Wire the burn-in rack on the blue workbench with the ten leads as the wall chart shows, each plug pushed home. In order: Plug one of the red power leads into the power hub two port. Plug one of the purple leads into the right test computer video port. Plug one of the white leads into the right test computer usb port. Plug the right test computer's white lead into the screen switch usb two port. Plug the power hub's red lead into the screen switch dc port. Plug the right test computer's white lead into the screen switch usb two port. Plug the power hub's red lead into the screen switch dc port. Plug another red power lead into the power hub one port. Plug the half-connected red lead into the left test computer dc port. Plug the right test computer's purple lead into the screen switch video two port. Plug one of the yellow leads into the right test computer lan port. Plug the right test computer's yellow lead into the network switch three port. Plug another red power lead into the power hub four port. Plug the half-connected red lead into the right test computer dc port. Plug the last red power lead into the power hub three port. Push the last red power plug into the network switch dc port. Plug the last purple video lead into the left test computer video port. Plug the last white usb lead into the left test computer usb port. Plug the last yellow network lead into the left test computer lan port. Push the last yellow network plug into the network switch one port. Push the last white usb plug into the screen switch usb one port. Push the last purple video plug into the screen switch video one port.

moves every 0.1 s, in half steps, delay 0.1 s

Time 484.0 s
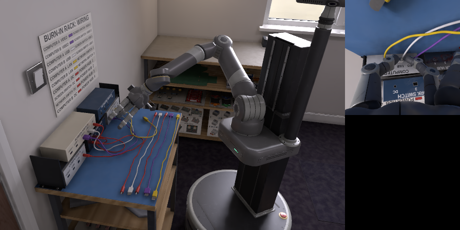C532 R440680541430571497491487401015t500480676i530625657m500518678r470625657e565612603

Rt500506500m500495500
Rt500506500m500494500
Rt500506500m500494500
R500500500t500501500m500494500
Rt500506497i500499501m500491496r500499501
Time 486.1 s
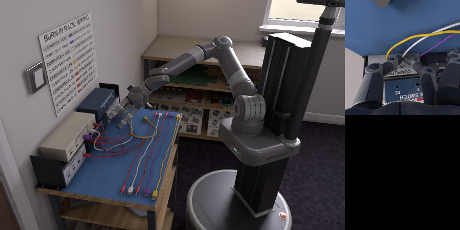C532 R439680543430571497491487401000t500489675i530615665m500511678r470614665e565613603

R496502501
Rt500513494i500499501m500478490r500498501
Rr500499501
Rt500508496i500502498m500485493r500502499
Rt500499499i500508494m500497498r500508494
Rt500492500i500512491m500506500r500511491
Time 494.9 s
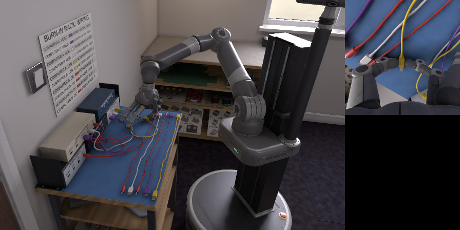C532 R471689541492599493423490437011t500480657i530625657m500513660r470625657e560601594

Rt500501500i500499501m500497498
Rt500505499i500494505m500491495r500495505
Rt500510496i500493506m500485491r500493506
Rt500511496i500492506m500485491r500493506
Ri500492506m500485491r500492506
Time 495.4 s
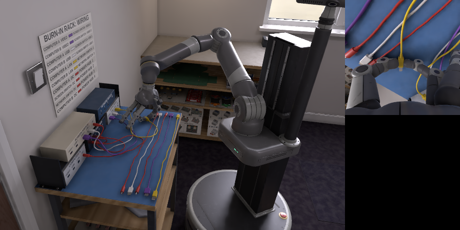C532 R471689541492599493423490437007t500480656i530618662m500511659r470620661e560601594

Ri500492506r500492506
Ri500492505r500492506
Rt500510496i500492505r500492506
Ri500492505r500492505
Ri500492505r500492505
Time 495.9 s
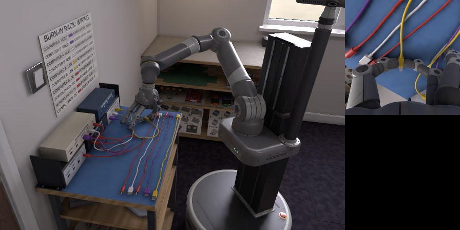C532 R470689541492599493423489437007t500481656i530608669m500511659r470612667e560601594

Ri500492505m500484491r500492505
Ri500492505r500492505
R502490501
R502468501t500510496i500492504r500492505
R502444501t500511496r500492505
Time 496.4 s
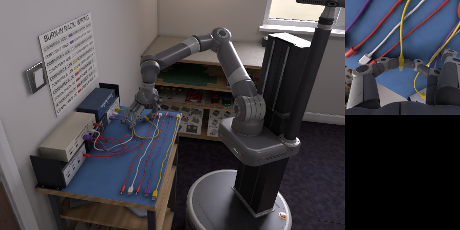C532 R470686541492599493423489437007t500481656i530600674m500511659r470606671e561600594

R500430500i500496502r500493504e511472485
R501434509501510498500i500496502e517474487
R506446521501522498500e523476489
R508468532500534500500r500497501
R508490540500544500500
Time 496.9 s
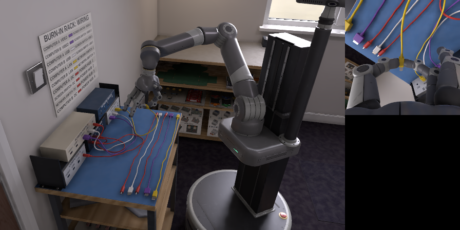C532 R472670545491599494414489450007t500482657i530595676m500512660r470599675e567593591

R509504543500548500500
R510506541500546500500m500483490r500497501
R510504541501544498500e521494501
R508504540501544498500e518496502
R508508539500542500500e517496499
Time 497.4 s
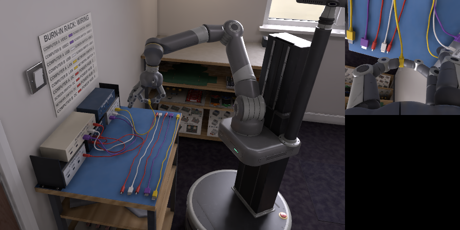C532 R474672558490599499401490496007t500482657i530595677m500512660r470595676e573591590

R510514539502540501500e517496499
R507530536502530501500
R506550532500518500500
R506558527500508500500
R504556525
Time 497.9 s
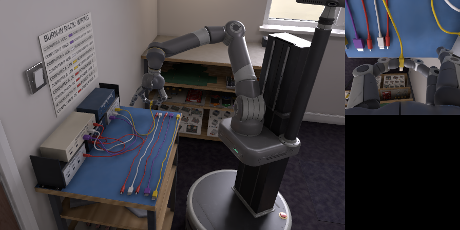C532 R476682566490599502402490516007t500482657i530595677m500512660r470595676e576593593

R504542525e502522520
R506526527
R504512520
hold
hold
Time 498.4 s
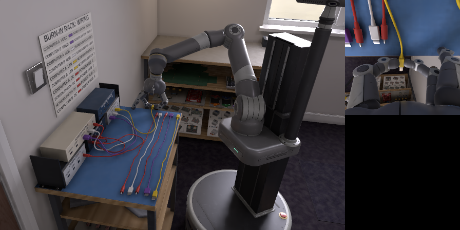C532 R477688571489599501402489516007t500482657i530596676m500512660r470595676e577596596

hold
hold
Rt500507497i500499500m500488494
Rt500502499m500497499
Rt500499500i500500501m500501500
Rt500497500i500500501m500502500
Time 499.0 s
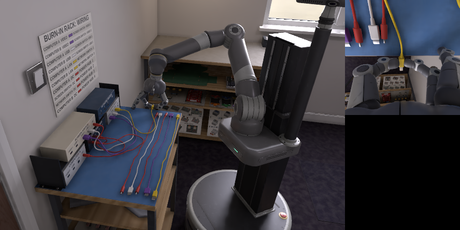C532 R477688571489599502402489516009t500481657i530597675m500513661r470595676e577596596

Rt500496500m500502499
R500502500t500495500i500502499m500506499r500504498
Rt500495500i500516490m500507499r500515492
Rt500498500i500517489r500520489
Rt500501500i500518487r500519488
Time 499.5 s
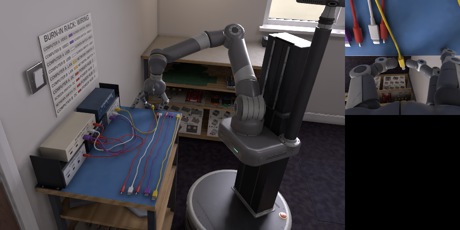C532 R477688572489599502402489516022t500475657i530609669m500520660r470608670e577596596

Ri500514489r500515489
R500494500i500510492r500510492
R500480500
R500464500499500497500i500503498r500503497
R501452503499500491500r500502498
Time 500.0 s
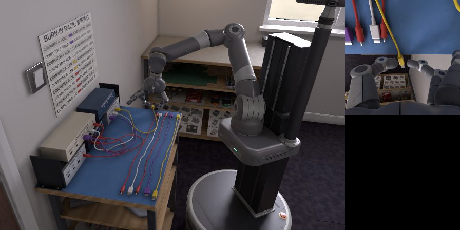C532 R477684572490600501402490516021t500477657i530624657m500521660r470623658e577594594

R501450503498500487500
R502458501498500487500e482486484
R501472503499500489500
hold
R500496500499500497500
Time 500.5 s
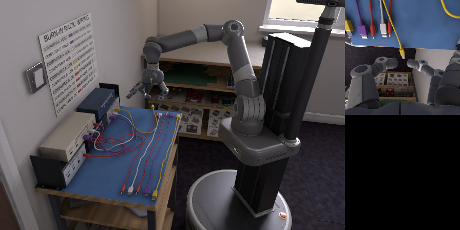C532 R477675572500600500401500516021t500477657i530625657m500521660r470624657e574590590

hold
R500500500
Rt500499501m500501501
Rt500489511m500511510
Rt500466521m500534520
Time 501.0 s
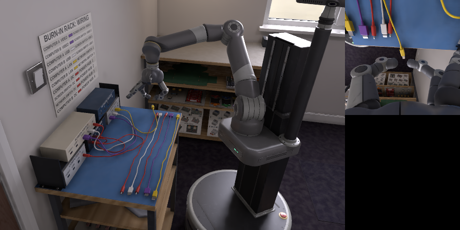C532 R477675572500600500401500516026t500475660i530625657m500524663r470624657e573591590

Rt500448519m500555517
Rt500446509m500550508
Rt500464500m500536498
Rt500477496
Rm500508498
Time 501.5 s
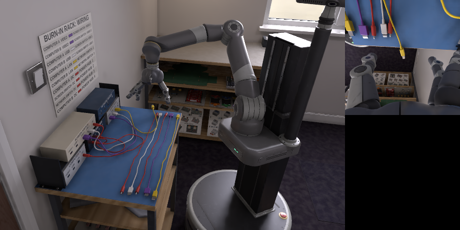C532 R477675572500600500401500516153t500410677i530625657m500589678r470624657e573591590

hold
R500500500502500501500t500504499m500493500
R501502498504500501500t500512499m500487500
R501502498506498500500m500488500
R501502498508496501500t500509499m500489500
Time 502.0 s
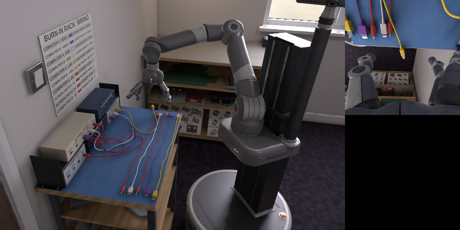C532 R477675572500600503401499515137t500418676i530625657m500578678r470624657e573590589

R501502496510496501500t500507500m500488500
R501502496512496502500t500507500m500488500
R501502496512494502500t500507500m500489500
R502504494514494503500t500507499m500488500
R502504494516494503500t500508499m500488500
